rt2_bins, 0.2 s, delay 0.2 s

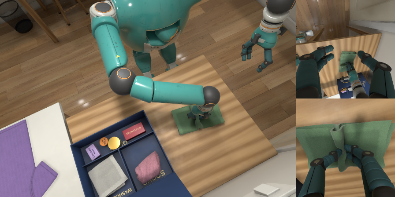R 540 14 23, -1 0 -100, 11 99 0, 4, tips 0 -17 146, 12 4 147, -12 5 147. L 460 258 207, 27 -9 -96, 96 -1 27, 60, tips 0 39 146, 12 -38 146, -12 -37 146. Base. Camera 719 -216 852, -39 5 -92, 34 94 -9

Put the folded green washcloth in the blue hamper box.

0 128 128 132 128 128 128 255 128 128 128 128 128 128 128 128 128 128 128 128 128 128 128 134 128 128 128 128 128 128 128 128 128 128 128 128
